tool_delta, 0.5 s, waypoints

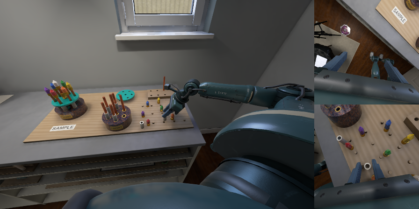R 43 424 427, -52 85 9, 17 1 98, 31. L -542 193 95, 0 100 0, 85 0 52, 110. Base. Head -32 40. Camera 490, 0 65 76, 100 0 0

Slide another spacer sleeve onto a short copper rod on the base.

R488500520 B500500500
